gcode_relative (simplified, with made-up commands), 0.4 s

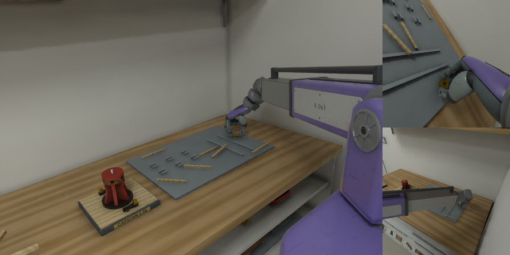R 737 -334 24, 0 0 -100, 85 52 0, 20, tips 15 29 122, 24 64 123, 6 64 122, -8 31 76, -18 32 68. Base. Camera -27 439 498, 76 -54 -37, -60 -79 -7

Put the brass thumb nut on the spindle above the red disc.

G91 G1 X-0.2 Y0.5 Z18.4 A0.0 B0.0 C0.0 S4.5
M100 (thumb) -0.5 -3.1 0.8
M100 (index) 0.2 1.4 -0.1
M100 (middle) 0.3 1.4 0.3
M100 (ring) 0.3 -1.3 -4.1
M100 (little) 0.5 -1.4 -5.1
